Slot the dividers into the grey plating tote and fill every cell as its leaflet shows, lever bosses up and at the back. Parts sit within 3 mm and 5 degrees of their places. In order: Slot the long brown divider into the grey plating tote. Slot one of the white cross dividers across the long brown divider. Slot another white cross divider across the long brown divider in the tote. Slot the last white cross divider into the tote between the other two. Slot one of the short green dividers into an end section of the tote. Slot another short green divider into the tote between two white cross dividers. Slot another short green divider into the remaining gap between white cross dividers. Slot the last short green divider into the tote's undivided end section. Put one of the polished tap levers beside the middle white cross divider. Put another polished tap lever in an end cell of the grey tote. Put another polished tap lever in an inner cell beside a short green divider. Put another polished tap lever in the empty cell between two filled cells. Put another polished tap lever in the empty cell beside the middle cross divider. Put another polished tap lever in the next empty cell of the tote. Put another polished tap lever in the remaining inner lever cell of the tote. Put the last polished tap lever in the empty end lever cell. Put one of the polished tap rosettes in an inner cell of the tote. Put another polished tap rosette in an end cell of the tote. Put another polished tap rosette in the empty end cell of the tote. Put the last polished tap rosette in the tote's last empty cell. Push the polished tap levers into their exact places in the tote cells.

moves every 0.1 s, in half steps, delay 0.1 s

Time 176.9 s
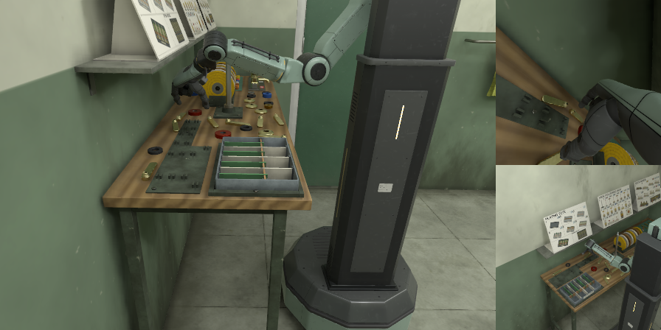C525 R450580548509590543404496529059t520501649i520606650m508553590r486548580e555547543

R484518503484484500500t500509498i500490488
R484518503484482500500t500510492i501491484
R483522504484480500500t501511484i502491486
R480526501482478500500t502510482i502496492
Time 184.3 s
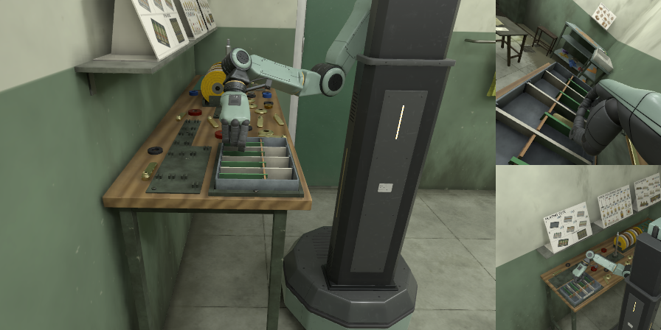C525 R496593468500600493497493400000t525547624i526562626m508555575r486551568e568555539

Rt498495505i499502504m500498514r500497512
Rt499499504i499501503
Rt499502503
Rt499499500i499506500
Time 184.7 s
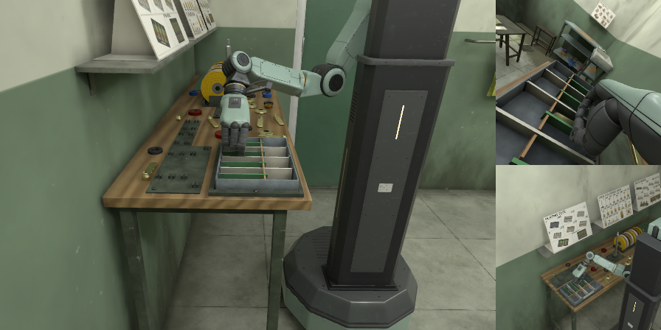C525 R496594468500600493496493400000t523544628i525563630m508552586r486548577e568555539

Rt500495500i499509500
Rt500491500i499512500
Rt500489502i498511500
Rt500492501
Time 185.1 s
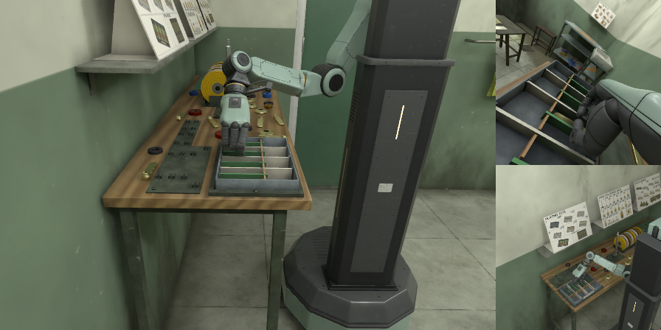C525 R496594468500600493496493400002t522541629i524572631m508553589r486548580e568555539

Rt500496500
Rt500499499
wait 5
R500498500
R500494500
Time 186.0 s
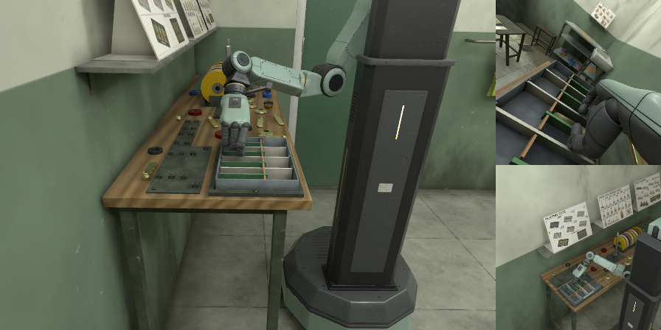C525 R496594468500600493496493400013t522534629i523579631m508553589r486548580e568555539

R500488500
R500478500
R500476500
R500486500
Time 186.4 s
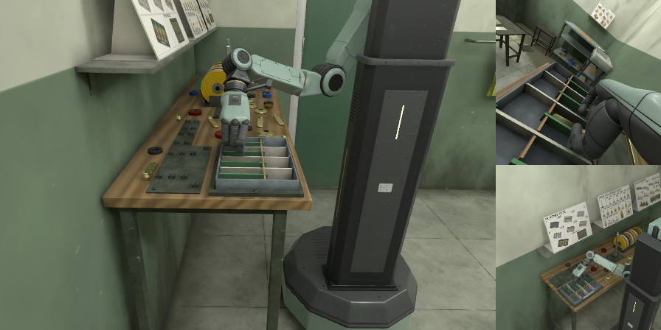C525 R496592468500600493496493400013t522534629i523579631m508553589r486548580e568555539

R500496500
hold
hold
R500498521500502500500t500498500i500502500
R499496545498504501500t500494500i499506500
